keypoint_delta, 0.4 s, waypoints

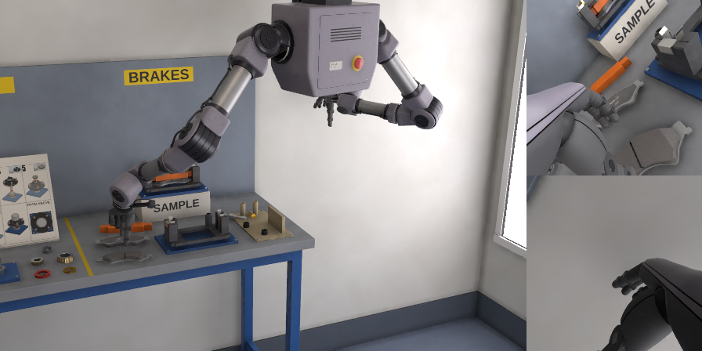R 246 605 2662, -17 90 40, -36 -43 83, 96, tips 15 -12 123, 26 105 124, 5 106 125, -16 106 122, -40 102 103. L -426 860 2010, -10 99 -2, 22 0 -98, 61, tips 15 -11 125, 24 -86 125, 5 -88 125, -11 -40 66, -27 -37 59. Base. Camera 1783, 0 31 95, 100 -1 0

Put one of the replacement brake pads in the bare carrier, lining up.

Rt500500500 L498513500500499495498499504t500504500i500499500m500501500r500500501l500501500 B500500500
